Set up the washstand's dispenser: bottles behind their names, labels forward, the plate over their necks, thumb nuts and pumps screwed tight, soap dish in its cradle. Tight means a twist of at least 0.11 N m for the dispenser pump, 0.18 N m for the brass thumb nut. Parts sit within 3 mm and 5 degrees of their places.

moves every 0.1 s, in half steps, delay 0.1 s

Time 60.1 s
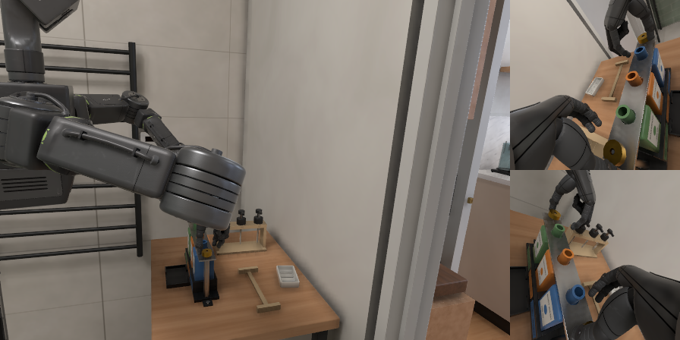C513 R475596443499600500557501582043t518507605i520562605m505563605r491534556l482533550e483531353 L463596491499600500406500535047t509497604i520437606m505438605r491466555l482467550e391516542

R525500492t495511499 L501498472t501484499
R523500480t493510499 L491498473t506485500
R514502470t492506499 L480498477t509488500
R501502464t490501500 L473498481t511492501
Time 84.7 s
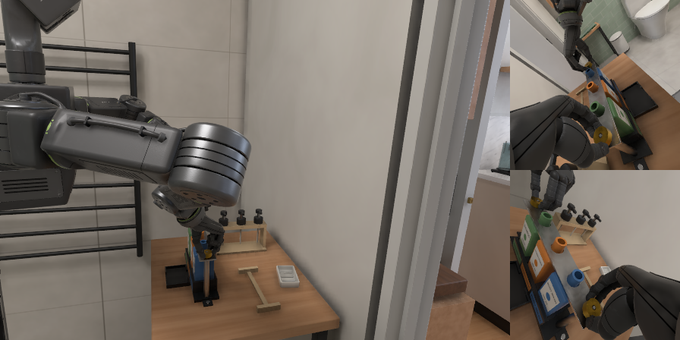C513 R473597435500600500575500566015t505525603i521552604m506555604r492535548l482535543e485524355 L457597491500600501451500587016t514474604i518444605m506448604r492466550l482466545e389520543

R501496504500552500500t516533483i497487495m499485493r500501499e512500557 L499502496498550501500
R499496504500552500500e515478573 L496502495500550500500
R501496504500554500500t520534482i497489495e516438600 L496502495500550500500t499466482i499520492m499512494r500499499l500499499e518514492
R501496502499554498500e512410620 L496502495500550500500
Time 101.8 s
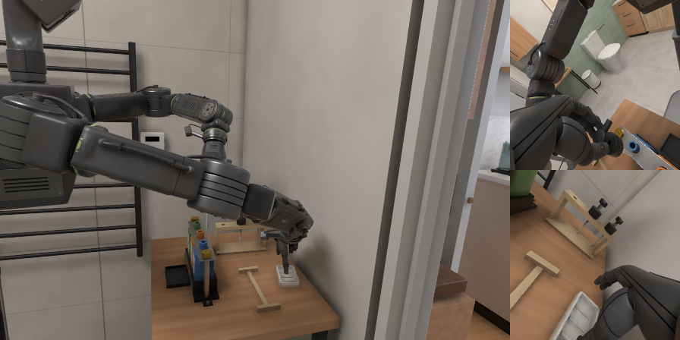C513 R525616463506600506492495600081t513490603i520589604m505590605r492534555l482533550e484541385 L471560451500600500501500600013t513474604i521448606m505448605r491465547l482465543e419510523

hold
L497506497
hold
hold
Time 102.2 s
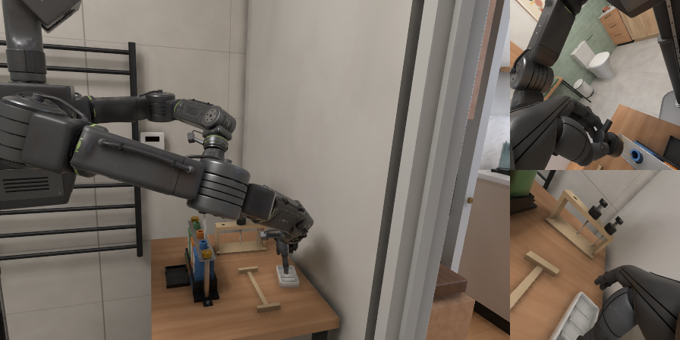C513 R525616463506600506492495600081t513490603i520589604m505590605r492534555l482533550e484541385 L470563447499600499511501599013t513474604i521448606m505448605r491465547l482465543e422513521

hold
hold
hold
hold
L496498501
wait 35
L498500501498500501500
L496504501497500503500
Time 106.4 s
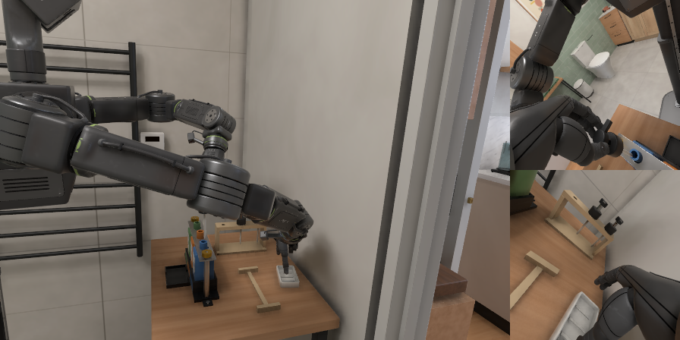C513 R525616463506600506492495600081t513490603i520589604m505590605r492534555l482533550e484541385 L470564447499600499511501599013t513474604i521448606m505448605r491465547l482465543e422514521

L496516501
L496534501
L496560501
L497582499e506540494
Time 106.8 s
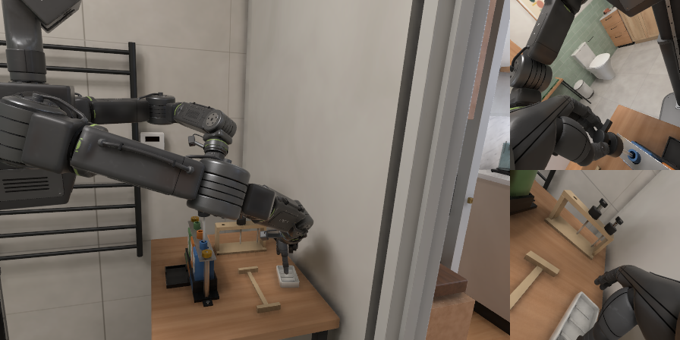C513 R525616463506600506493495600081t513490603i520589604m505590605r492534555l482533550e484541385 L470567448498600498511502599013t513474604i521448606m505448605r491465547l482465543e422516521

L497592499
L497588499t503480493i497513495r500499500
L496568501
L498548501
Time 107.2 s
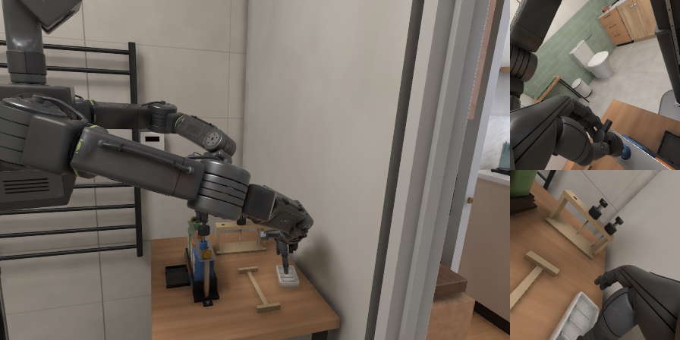C513 R525616463506600506492495600081t513490603i520589604m505590605r492534555l482533550e484541385 L470580447498600498511502599014t513474605i520448606m505448605r491464547l482465543e423522520

L496532501
L496524499500508500500
L497516499502546499500e524518465
L499508498502588499500t501484495i499510497m499506498e545516433
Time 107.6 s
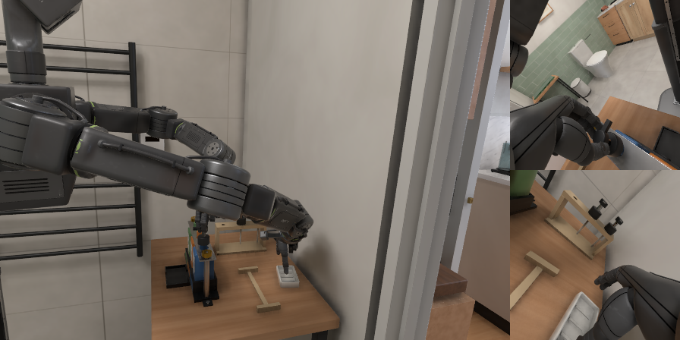C513 R525616463506600506492495600081t513490603i520589604m505590605r492534555l482533550e484541385 L470586448498600498513502599014t514475605i520448606m505449605r491464547l482465543e423526520

L499502498500622500500t500495499i500504499m500502499e565488401
Re498500507 L497502497498632501500t499501500i499500500m500499500e574438373
Re501500508 L499500498498604501500t499502500i499499500m501499500e560424388
L501498502500564500500t500502500i499498500m500498500
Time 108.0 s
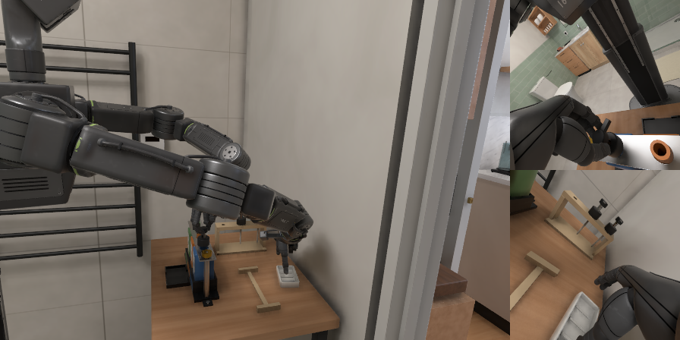C513 R525616463506600506493495600081t513490603i520589604m505590605r492534555l482533550e484541385 L470587447497600500566502575016t514476605i520447606m505448605r491464547l482465543e431525508

Lt500502500i500498500m500497500
L499496503t500504499i500495499m500494500r500501501l500501501
L496496487501502497500t499508500i500490499m500490501r500500503l500500502
L496494468500500494500i500490499r500502505l500501503
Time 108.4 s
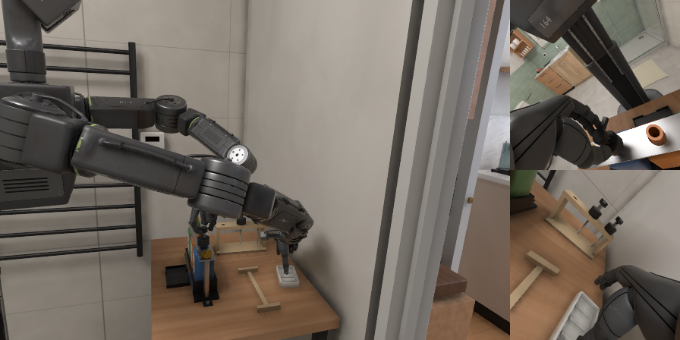C513 R525616463506600506492495600081t513490603i520589604m505590605r492534555l482533550e484540385 L470587447497600500579502561025t514480604i520442606m505443605r491464548l481465543e435517499

L492494454t499504500i500495500m500495500r500501503l501502505e505510488
L483494453i500500501r500502503
L469496462i500502500r500501503l500500502e501502497
L458498474l500500502e496488508
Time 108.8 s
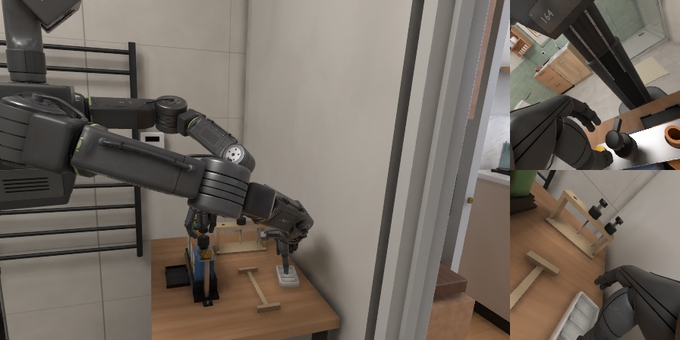C513 R525616463506600506492495600081t513490603i520589604m505590605r492534555l482533550e484540385 L469586441500600500579500561037t513485605i520435606m505436605r491466553l482467548e436518497

L451498493r500500502
L451498510
R496498501 L458498526
L470500537
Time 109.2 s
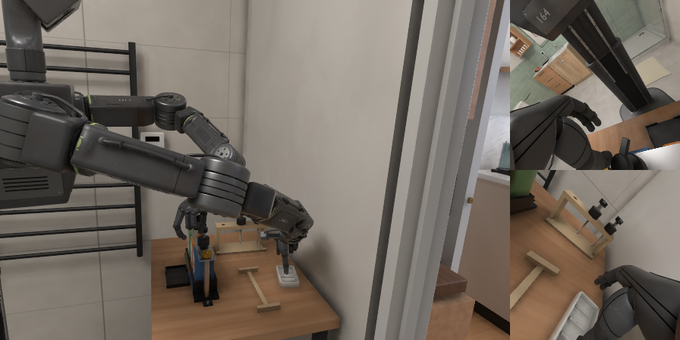C513 R525616463506600506492495600081t513490603i520589604m505590605r492534555l482533550e484540386 L463586440500600500579500561036t513485604i520436605m505436605r491467555l482467550e435515499

L490500545
L507500546
L521500539e496506508
L535500531e505504490
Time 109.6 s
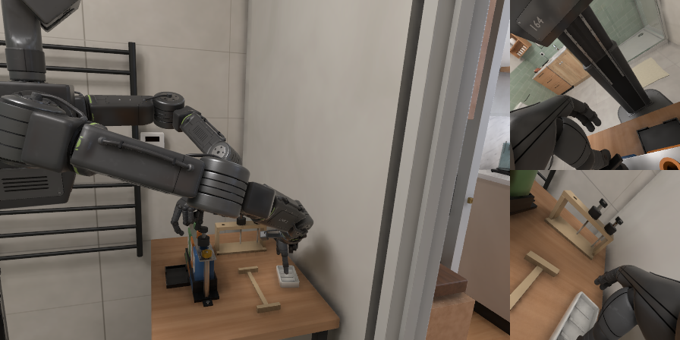C513 R525616463506600506493495600081t513490603i520589604m505590605r492534555l482533550e484540386 L461586446500600500579500561033t512482604i520436605m505436605r491467555l482467550e432515505

L542502512t501504500
L544500494t501505500
L536500476
L525500460
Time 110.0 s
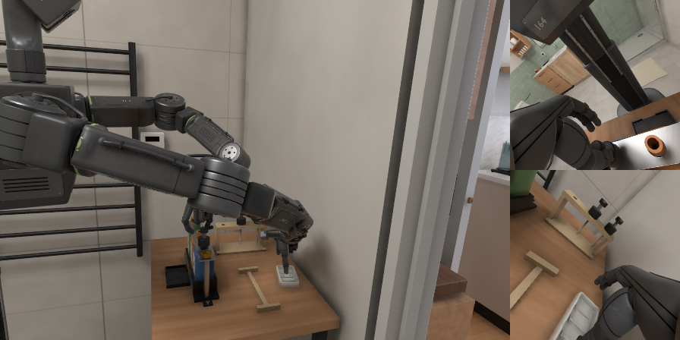C513 R525616463506600505492495600081t513490603i520589604m505590605r492534555l482533550e484540386 L468586448500600500579500561036t515484604i520436605m505436605r491467555l482467550e434516503

L508500453t498503500
L491500452t497502501
L472500461t496501501
L459500471t496499500e497492505
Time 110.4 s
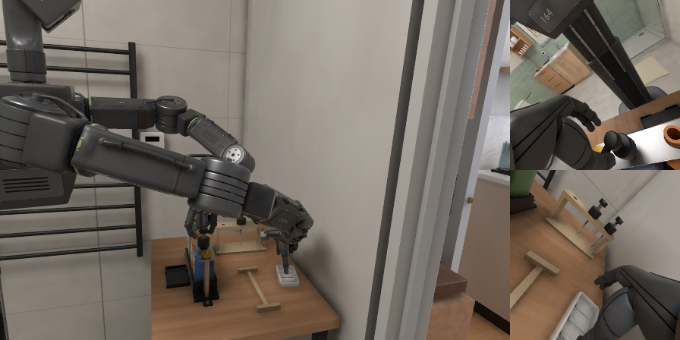C513 R525616463506600506492495600081t513490603i520589604m505590605r492534555l482533550e484540386 L469586441500600500579500561040t514489605i520436605m505436605r491467555l482467550e436518497

L453500490t497497500e492486520
L450500508t498495499
L457500524t500494500
L468500538t502493500
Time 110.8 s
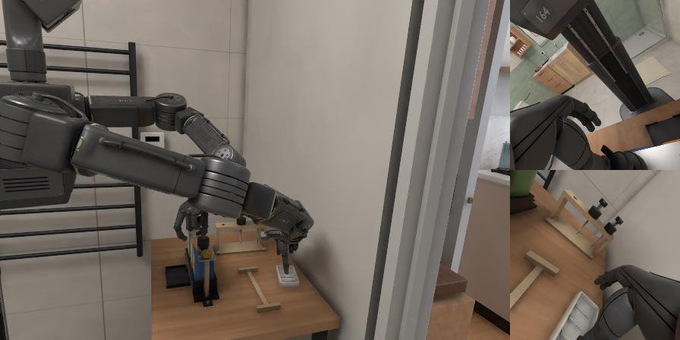C513 R525616463506600506492495600081t513490603i520589604m505590605r492534555l482533550e484540386 L463587439500600500579500561040t509489604i520436605m505436605r491467555l482467550e435516499

L486500547t504495500
L503500549t505497500
L520500542t505499500
L533502531t505502500e504508492
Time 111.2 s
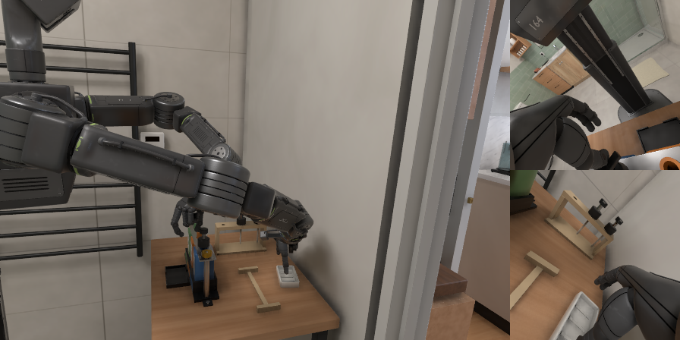C513 R525616463506600506493495600081t513490603i520589604m505590605r492534555l482533550e484540386 L461587446500600500579500561031t511480604i520436605m505436605r491467555l482467550e433515505

L542502512t503504500
L544502494t502505500
L538500475t500506501
L526500462t499506501
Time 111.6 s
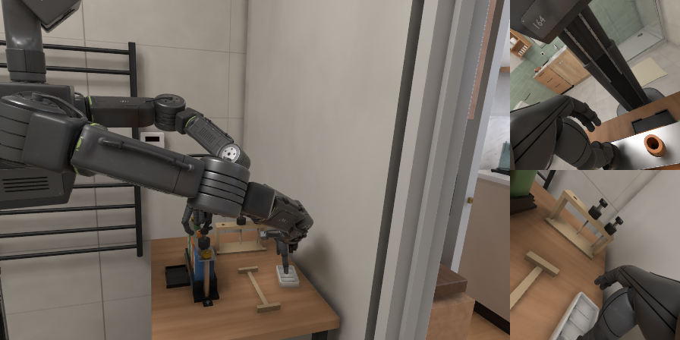C513 R525616463506600506492495600081t513490603i520589604m505590605r492534555l482533550e484540386 L467587448500600500579500561033t516482604i520436605m505436605r491467555l482467550e434517503

L509500455t497505501
L492500454
L474500460t496501500e504494486
L459498471t495500499
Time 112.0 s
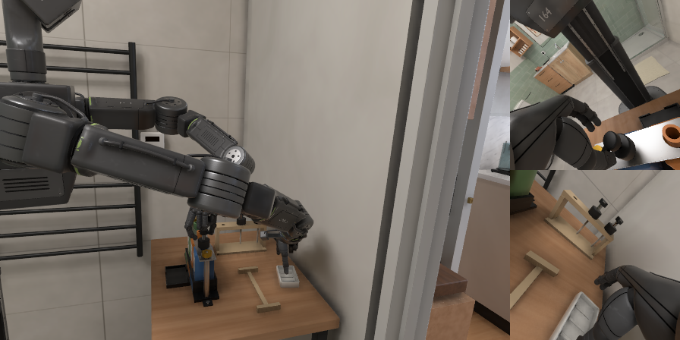C513 R525616463506600506492495600081t513490603i520589604m505590605r492534555l482533550e484540386 L469587441500600500579500561039t516488605i520436605m505436605r491467555l482467550e436518497

L452498488t495498499
L449498504t497496499
L457500518t499494500
L466500526t501493500
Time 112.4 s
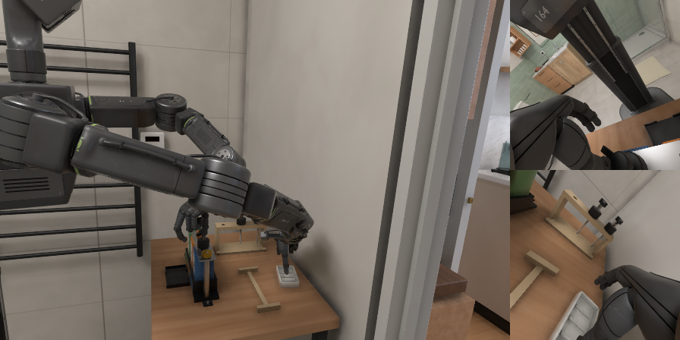C513 R525616463506600506493495600081t513490603i520589604m505590605r492534555l482533550e484540385 L463587439500600500579500561041t509489604i520436605m505436605r491467555l482467550e435516499

L478500524t504494500
Lt507495500
Lt511495501
Lt514495501
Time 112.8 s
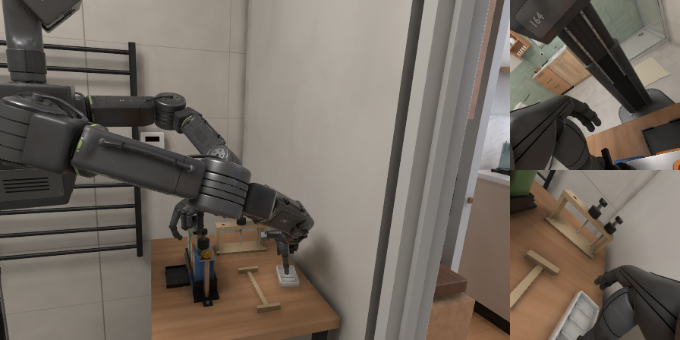C513 R525616462506600506493495600081t513490603i520589604m505590605r492534555l482533550e484540385 L461587442500600500579500561037t503486603i520436605m505436605r491467555l482467550e434516503

Lt516495501
Lt517495501
Lt519494500
Lt520494500
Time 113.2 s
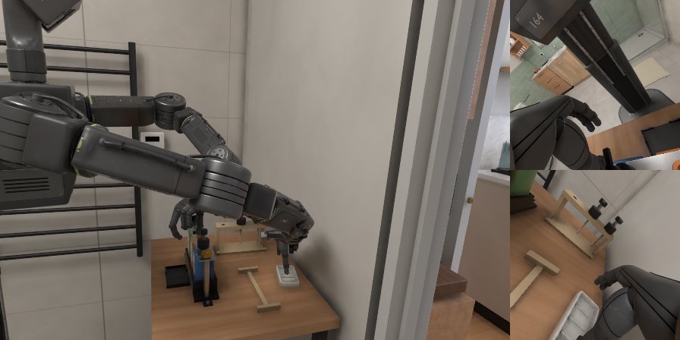C513 R525616463506600506493495600081t513490603i520589604m505590605r492534555l482533550e484540385 L460587442500600500580500560037t504486604i520436605m505436605r491467555l482467550e433516503

Lt520494500
Lt521494499
Lt522494499
Lt522494499
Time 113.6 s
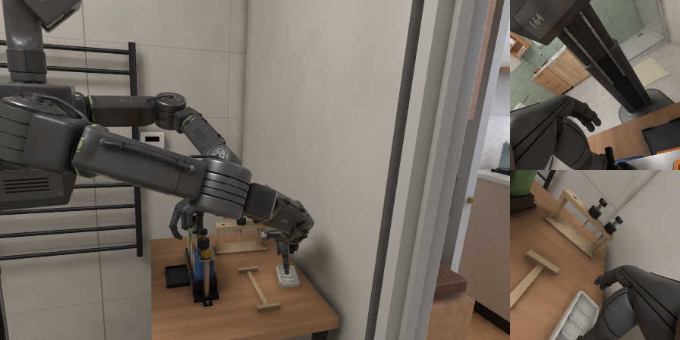C513 R525616462506600506493495600081t513490603i520589604m505590605r492534555l482533550e484540386 L461587441500600500580500560036t507485604i520436605m505436605r491467555l482467550e433515503

Lt523494499
hold
Lt523493498
Lt523493498
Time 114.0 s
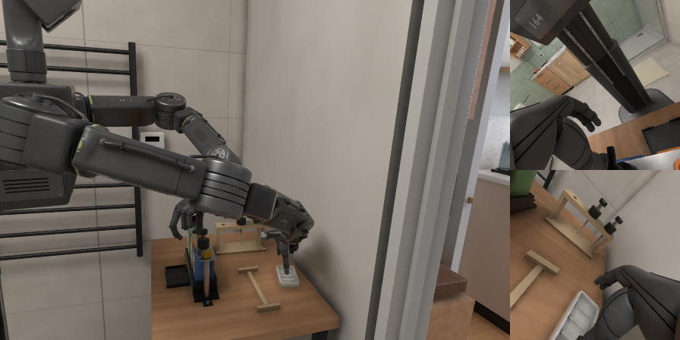C513 R525616462506600506493495600081t513490603i520589604m505590605r492534555l482533550e484540386 L461587441500600500580500560037t509485604i520436605m505436605r491467555l482467550e433515503

Lt524493498
hold
Lt524493498
hold
Lt524493497
hold
hold
Lt524493498
hold
hold
hold
hold
Lt524494498
hold
hold
hold
hold
Lt523494498
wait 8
Lt522494498
hold
hold
L499500498
L508496485t513495499i500502500m500502500
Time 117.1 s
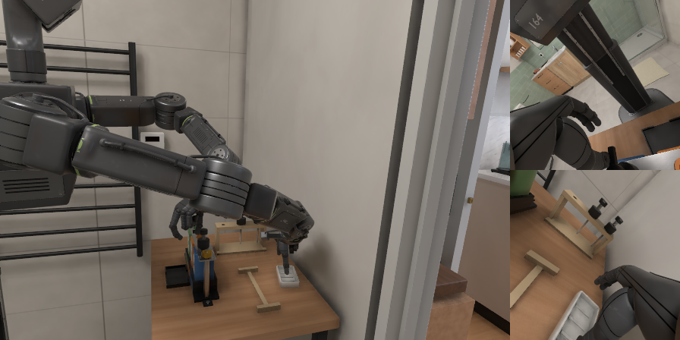C513 R525616463506600506493495600081t513490603i520589604m505590605r492534555l482533550e484540386 L461587441500600500580500560036t510485604i520436605m505436605r491467555l482467550e433515503

L510480484t505494500e508492479
L504462494500490500500t500489498i500505499m500505499r500499498l501500498e501480496
L499456517500470500500t498485497i499508499m500507498r500500497e481468533
L496462541500446500500t497505501i500499501m500499501r500500501l500500501
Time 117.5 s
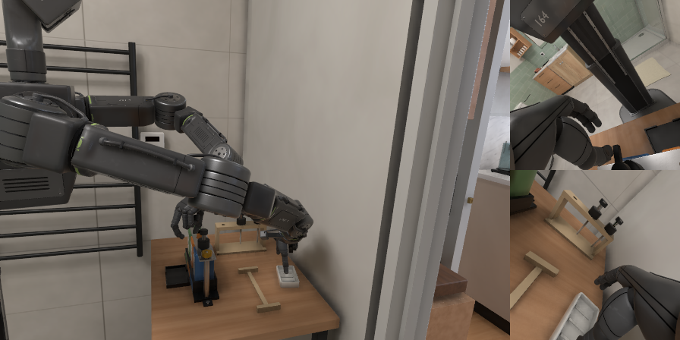C513 R525616463506600505492495600081t513490603i520589604m505590605r492534555l482533550e484540386 L462585440500600500579500561027t516478604i520439605m505439605r491466554l482467550e434515501

L494476565500420500500m500497501r500500502e439486604
L491486583500404500500r500500502
L488494592498394501500i500499500
L486498593497390499500e400472608
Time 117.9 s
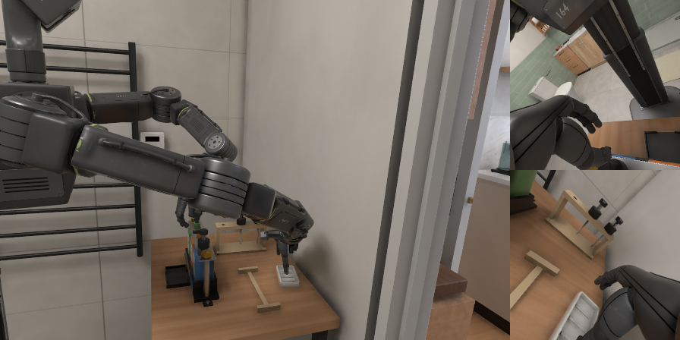C513 R525616463506600506492495600081t513490603i520589604m505590605r492534555l482533550e484540386 L462580447500600501553499585030t513482605i520439606m505439605r492466555l482467550e427511514

L486504593497390499500e401464591
L486506593500390500500e404452573
L486510593498390501500e407456562
L486512593498390501500e413460549
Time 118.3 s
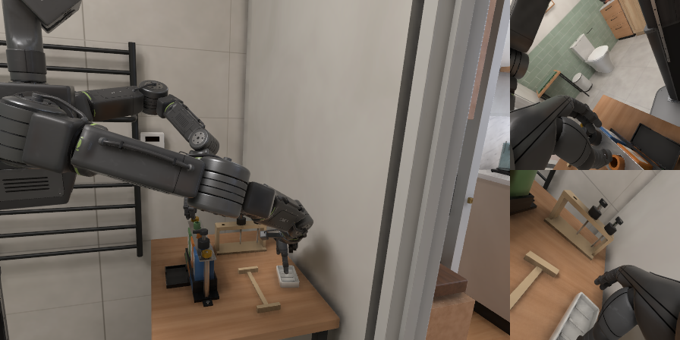C513 R525616463506600506492495600081t513490603i520589604m505590605r492534555l482533550e484540385 L460581462500600501498499600032t513483605i520439606m505439605r492466555l482467550e412505529

L488516586498398501500e428462536
L489516577500406500500e449456517
L489518569500412500500e455474517
L487524563498416501500e440530536
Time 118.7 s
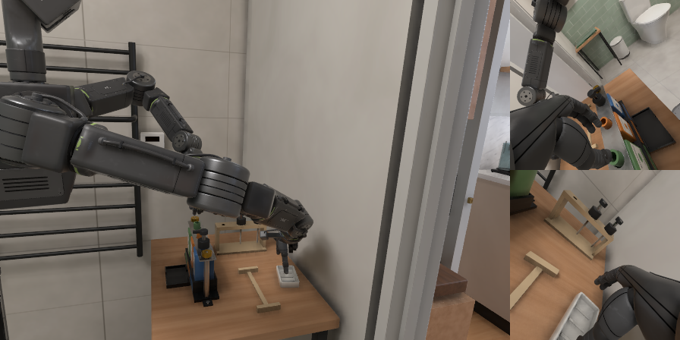C513 R525616463506600505492495600081t513490603i520589604m505590605r492534555l482533550e484540386 L458584476500600501445499583032t513483605i520439606m505439605r492466555l482467550e399499536

L489528563497416499500e419592556
L493536561499424496500e426614549
L497542556501436496500e440600536
L498536539501456497500
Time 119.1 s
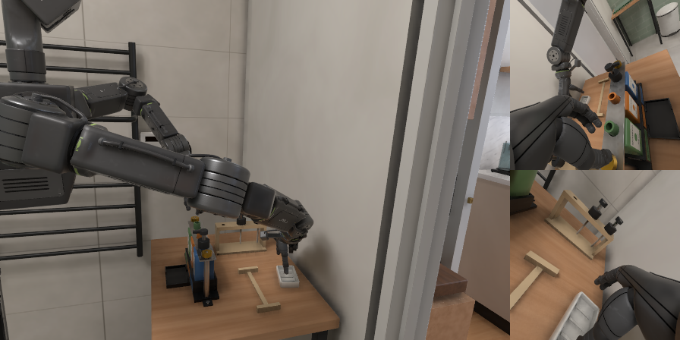C513 R525616463506600506492495600081t513490603i520589604m505590605r492534555l482533550e484540386 L457588486499600499415499552032t513483605i520439606m505439605r492466555l482467550e389507542

L500522519
hold
hold
hold
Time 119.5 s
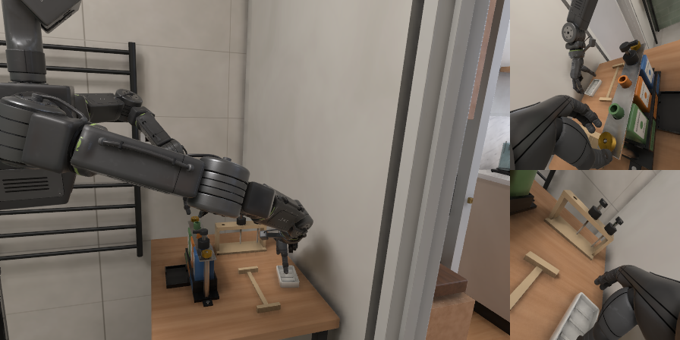C513 R525616463506600505492495600081t513490603i520589604m505590605r492534555l482533550e484540386 L457593491500600500406500535032t513483605i520439606m505439605r492466555l482467550e385515544

hold
hold
hold
hold
L499500496
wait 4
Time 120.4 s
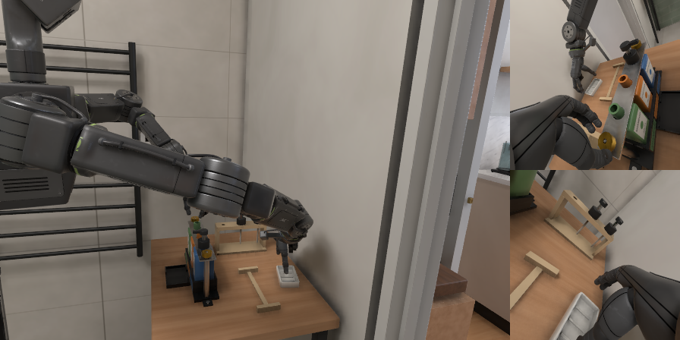C513 R525616463506600505492495600081t513490603i520589604m505590605r492534555l482533550e484540386 L457593491500600500406500535032t513483605i520439606m505439605r492466555l482467550e385516544

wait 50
L499506498
L499514498t500495500i500504500m500502500
L500522500t500490500i500509500m500508500
L498524501t500493500i500509500m500511501
Lm500505500
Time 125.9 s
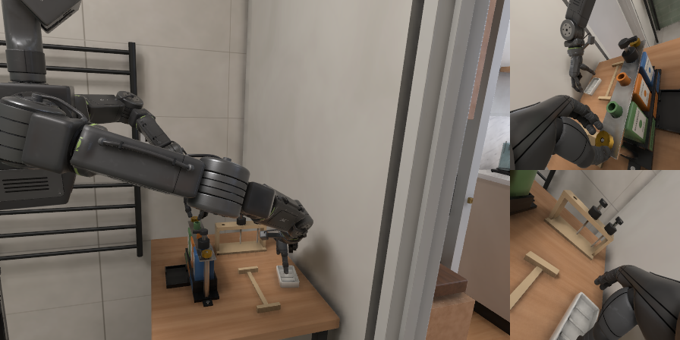C513 R525616463506600505492495600081t513490603i520589604m505590605r492534555l482533550e484540386 L457595491500600500406500535021t513478605i520445606m505444605r492466555l482467550e385517544

L500512500t500497499i500502499m500503499
Lt502483495i499509497m500505497r500500499l500500499
Lt504470488i498515495m499511495r500500497l501500498
L497500499t506461480i497520492m499515492
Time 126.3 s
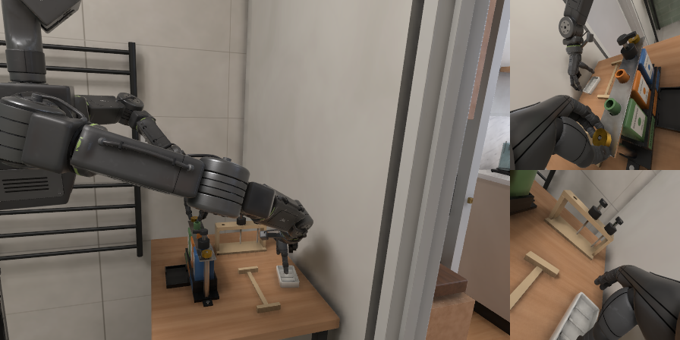C513 R525616463506600505492495600081t513490603i520589604m505590605r492534555l482533550e484540386 L457597491500600500406500535017t512477605i520447605m505448605r492466555l482467550e386518544

L499500498502502499500m499515492l501500498
L499500498502514499500t506463481i496520491r500500498l500500498
L499500498500530500500t506465482m500514493r500500498e508484498
L499500498500542500500t506467484i494519492m501512494r500500498l500500498e511478496
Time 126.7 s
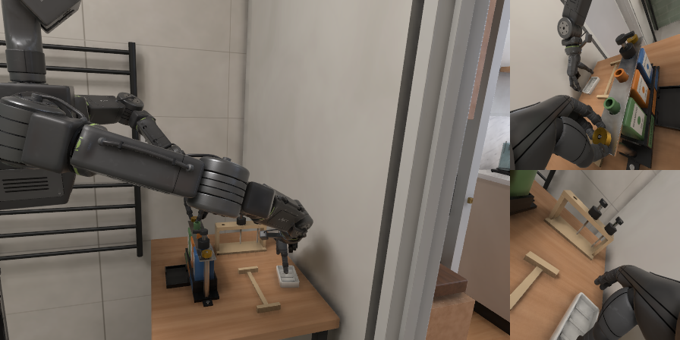C513 R525616463506600505492495600081t513490603i520589604m505590605r492534555l482533550e484541386 L457597491500600500408500538015t512475604i523447605m504449604r492466552l482467547e386518544

L499500498500548500500t504469486i493517493m501510495r500500498e518478492
L501500496500550500500t502472488i495517494m500509496r500500498l501499498e519478494
L501500497500550500500t501473489m499508497r500499498e517490494
L501500497499550498500t499473489l500499498e511512496
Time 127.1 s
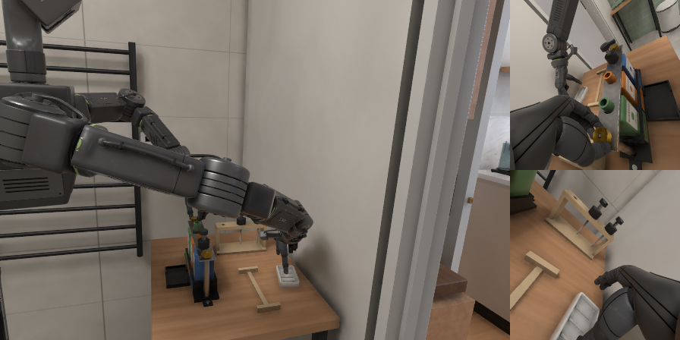C513 R525616463506600505493495600081t513490603i520589604m505590605r492534555l482533550e484541386 L457597492499600500420499559016t516475604i520445606m505450604r492467549l482466545e387515544

L501500497499552498500t497474489m500507497r500499499
L501500496499552498500t496474490m500505498r500499499
L501500496500554500500t494475490i497518494l500499499
L500500494500554500500t492475490m500503498
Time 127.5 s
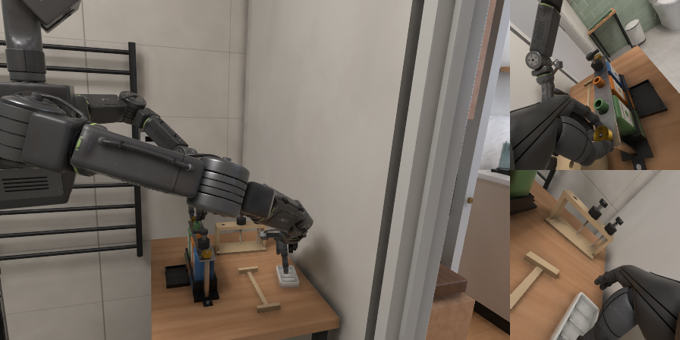C513 R525616463506600505492495600081t513490603i520589604m505590605r492534555l482533550e484540386 L458597492500600501438499578015t520475604i520444606m505452604r492465548l482466543e388517543

L500500494500554500500t490475490i498517494r499499499
L500498494499554498500
L500498494497554499500t488474490i499521493m501501499
L499498492500554500500t487474489i498522492m501501499
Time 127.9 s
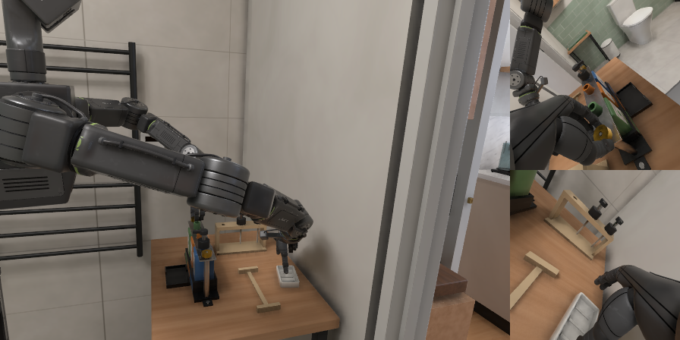C513 R525616463506600505492495600081t513490603i520589604m505590605r492534555l482533550e484540386 L458597492500600500461500592014t522475604i519443606m504453603r491464547l482465543e390522543

L498498492500550500500
R497496497502500499500 L496498493500538500500t501481492i498522492m500501500
R495496497 L493498498500522500500t510489496i500515495m500505497
Lt509496500i499512496m499507497
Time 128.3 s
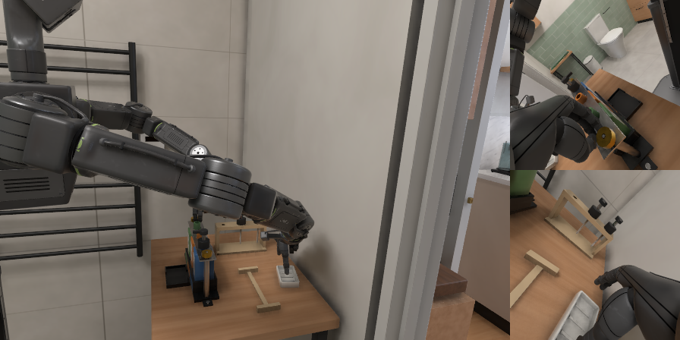C513 R525616462506600506493494600081t513490603i520589604m505590605r492534555l482533550e484540385 L459597490501600500484500599000t506457597i520450605m505452604r491464547l482465543e394525541

Lt508498501i498509497m499506498
Lt507502502i498508498m499505498
Lt507505503i499507498m500504498
Lt506508504i499506499m500503499
Lt506510505i499504499m500502499
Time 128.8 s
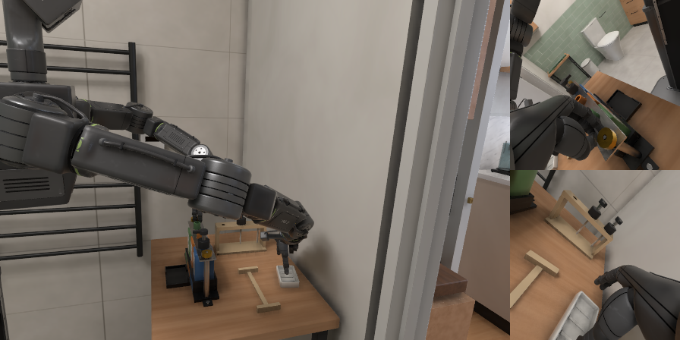C513 R525616463506600506493494600081t513490603i520589604m505590605r492534555l482533550e484540385 L459597490501600500487500599000t507456598i520450606m505450605r491464547l482465543e395525541

Lt506511505r500500501l500501501
Lt506512505i499503499m500502499r500501502l501501502
Lm500502499r500501503l501501503
Lt506513505m500501499r500501503
Li500502499r500500503l500501502
